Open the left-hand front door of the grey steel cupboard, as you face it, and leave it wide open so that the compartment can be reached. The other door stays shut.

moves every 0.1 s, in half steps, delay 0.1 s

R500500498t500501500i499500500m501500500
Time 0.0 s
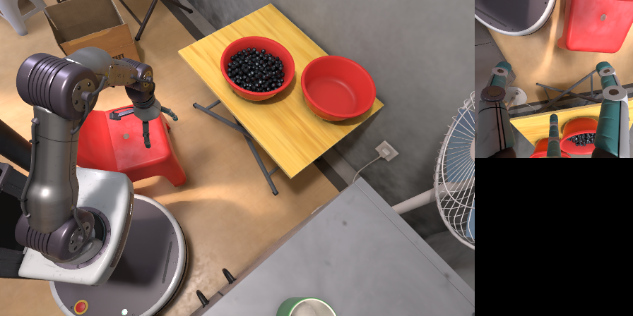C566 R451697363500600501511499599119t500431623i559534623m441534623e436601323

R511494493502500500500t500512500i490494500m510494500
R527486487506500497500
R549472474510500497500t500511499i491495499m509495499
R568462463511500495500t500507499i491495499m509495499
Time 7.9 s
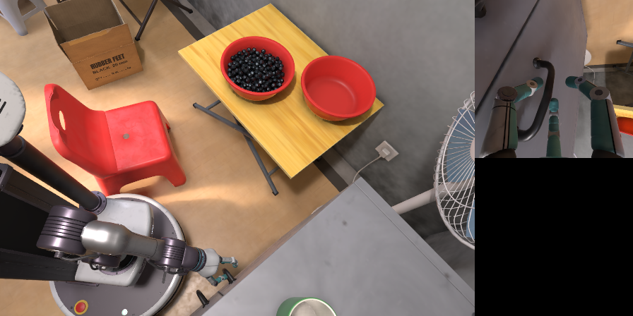C566 R509731263563577490526491596036t500476623i522513623m478513623e426655276

R499500494t500505500i495497500m505497500
Rt500505500i495497500m505497500
Rt500505500i495497500m505497500
Rt500505500i495497500m505497500
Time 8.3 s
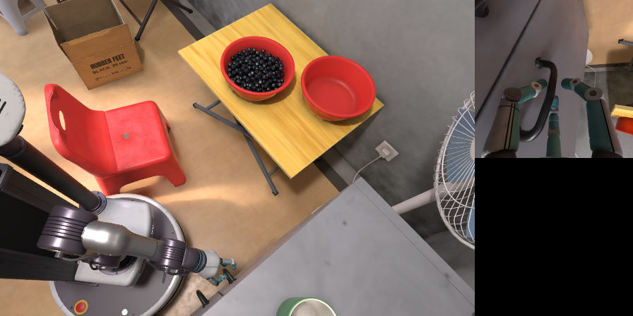C566 R509731262563577489526492596021t500484623i515509624m485509624e426655276

Rt500505500i495497500m505497500
Rt500502500i495497500m505497500
Rt500499500i495497500m505497500
R498502502i495497499m505497499
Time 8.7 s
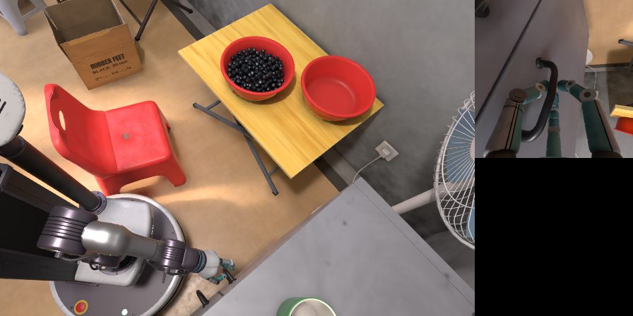C566 R509731262563577489526492596011t500487624i511506624m489506624e426655276

R495502509500498500500i494497499m506497499
R490500517500494500500i495497499m505497499
R483500528500492500500t500507497i494497496m506497496
R477500541500488500500t500510496i494496495m506496495
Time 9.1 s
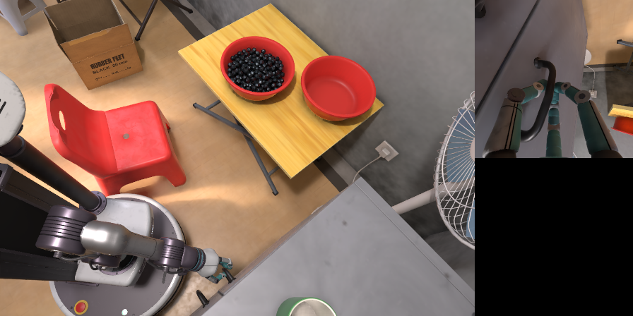C566 R508731264564576491524492597007t500482625i505503624m495503624e424655276

R471502558500482502500t500507497i501500498m499500498
R471502570500478502500t500499498i510506500m490506500
R475500574502476502500t500495499i514508501m486508501
R479500571502476500500t500493499
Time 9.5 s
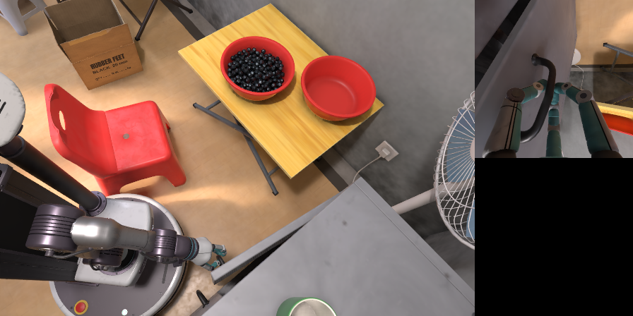C566 R503731276564577499511492599011t500483623i509505622m491505622e418655277

R484500565500478500500t500496500
R487500556500480500500
R490500548500482500500
R487498540502486500500
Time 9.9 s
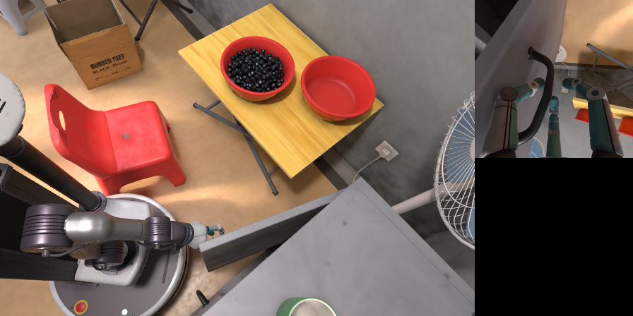C566 R500731287564577508498492600030t500478623i518511623m482511623e417655276

R479494529502490502500
R468494520501490504500
R455500512497492510500
R446510505496494517500t500503499
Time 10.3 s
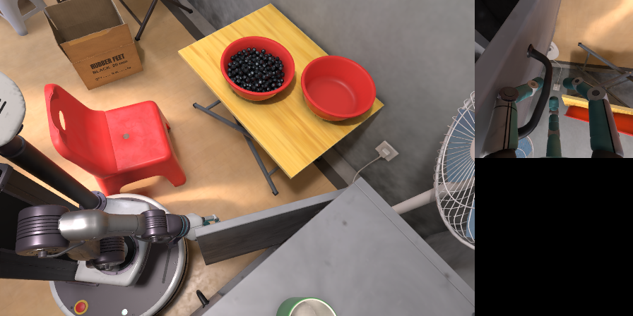C566 R495730293562578513489492599032t500476624i519511623m481511623e411656275

R445520497495496525500
R446528491494498531500t500501500
R446530487492500533500
R450528484494502531500
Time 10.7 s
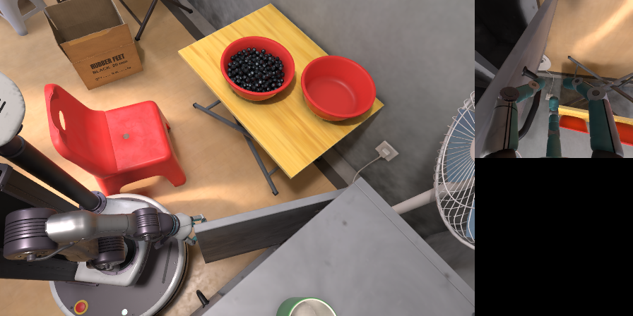C566 R483735292547588511488494599030t500479623i519511623m481511623e408656274

R460520487493502527500
R472514489496500519500
R487506494497500510500
hold
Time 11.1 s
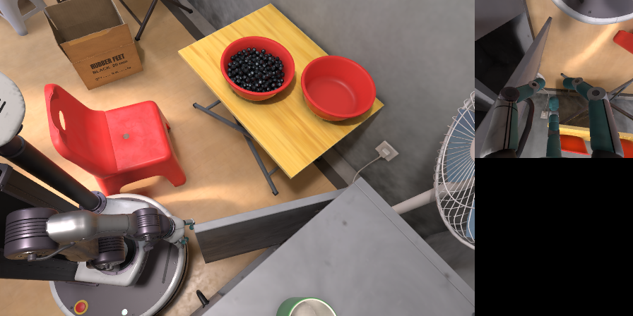C566 R476739290533594508490496599030t500479623i519511623m481511623e409656274

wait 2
R500500500
R500500498
R503500479498500498500
R506500455492498497500
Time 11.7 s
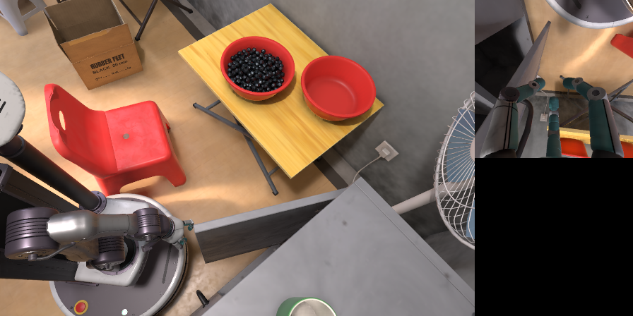C566 R475739290531595507490496599030t500479623i519511623m481511623e409656274

R507500427490504499500
R506500408490514499500
R516496407493524493500
R528488416494528485500
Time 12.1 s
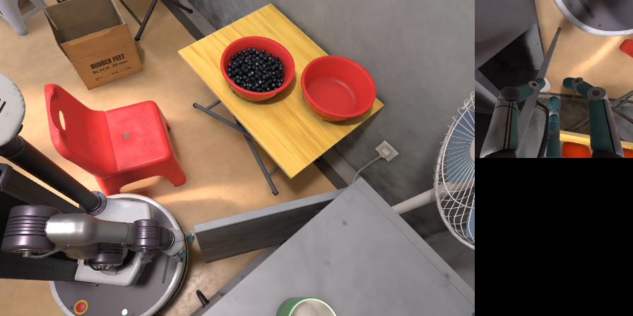C566 R477739276533594499496502600030t500479623i519511623m481511623e409656277

R542476436495522474500
R553466457494512467500
R560458480493502463500
R558458499493494465500
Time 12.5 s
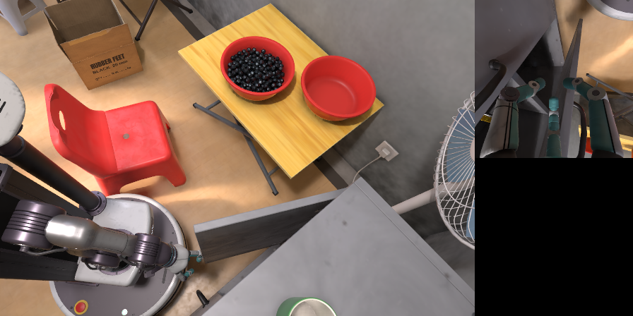C566 R486733265549587491509505599030t500479623i519511623m481511623e409656279

R541470523497486474500
R522486546498480486500
R510498565499474494500
R510500579501468496500
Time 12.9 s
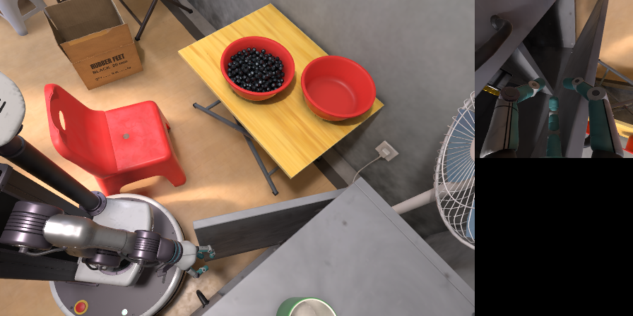C566 R494728271562578495499507600030t500479623i519511623m481511623e408656277

R510502593501464496500
R511500603502462498500
R514500611502460500500
R517500615502460500500
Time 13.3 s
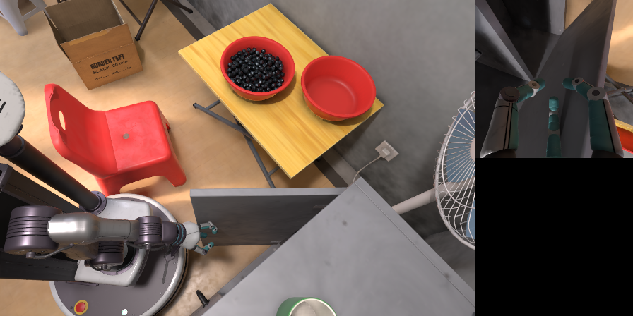C566 R496728287564577508478508597030t500479623i519511623m481511623e410656276

R521500614502464500500
R524500612502468500500
R526500608502472500500
R529500599502476500500
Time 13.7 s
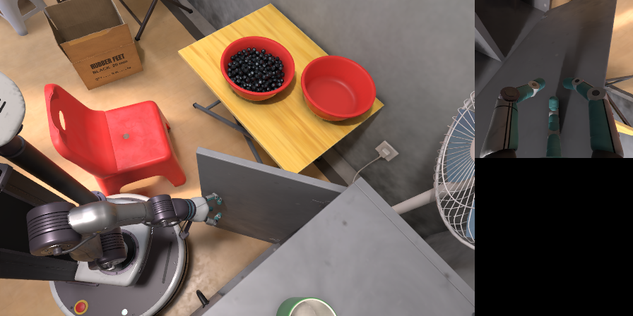C566 R501728312559577525453508588030t500479623i519511623m481511623e424655279

R530500589502480500500
R530500581502484500500
R531500573502488500500
R535498566502490500500
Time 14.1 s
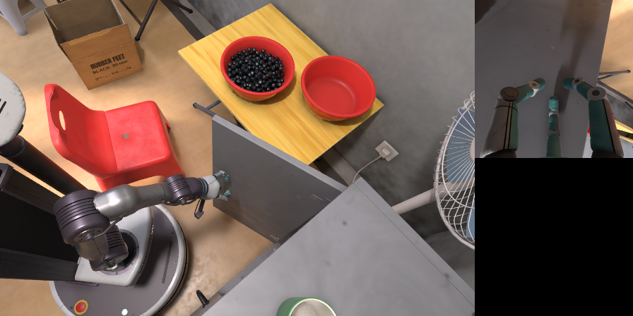C566 R508728329555577533442507581030t500479623i519511623m481511623e434657286

R534500558502492500500
R533500552502494500500
R530500545500494500500
R529498539
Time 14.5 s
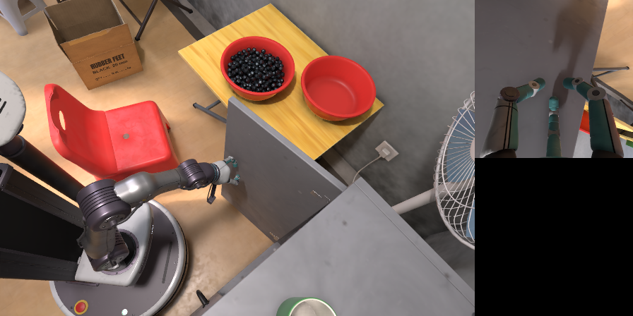C566 R515728341553577535438507578030t500479623i519511623m481511623e442660292

R528498533
R526498531502498500500
R523500525
R521500522
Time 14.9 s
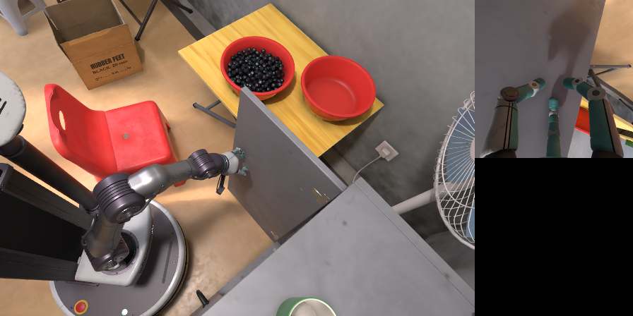C566 R520728347552577536436507577030t500479623i519511623m481511623e446663296

R520498516
R518498514502498498500
R516498512
R513500510
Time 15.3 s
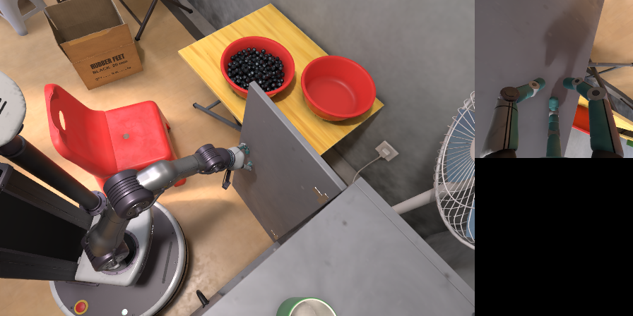C566 R525728352552577537436507576030t500479623i519511623m481511623e451666299

R509498505500500500500
hold
hold
R500500498
